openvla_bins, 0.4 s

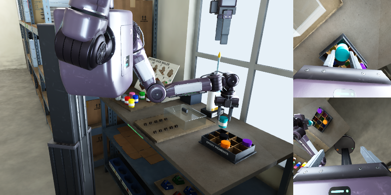R 242 -193 722, -2 94 35, -16 34 -93, 110. L 396 106 1139, -2 94 35, 98 9 -17, 41. Base. Camera 608, 1 -94 -35

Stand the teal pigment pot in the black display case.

128 128 128 128 128 128 255 127 144 132 128 128 128 71 128 128 128
